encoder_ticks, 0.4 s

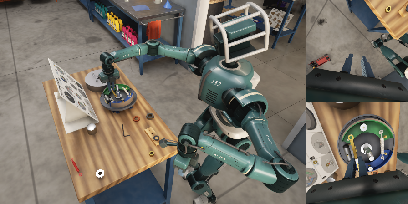R joints 94 37 -91 60 -88 93 -82, 592 -301 138, 0 1 -100, -97 -26 0, 10. L joints 106 75 -89 112 101 -104 -7, 384 359 206, -1 -1 -100, -71 -71 1, 26. Torso joints 385. Base. Camera 614 754 947, -20 -72 -67, -97 26 1
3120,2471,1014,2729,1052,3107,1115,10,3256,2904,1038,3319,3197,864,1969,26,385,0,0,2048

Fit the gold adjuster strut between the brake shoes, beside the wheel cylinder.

3094,2472,987,2722,1052,3058,1105,0,3255,2904,1037,3320,3196,866,1969,26,386,0,0,2048
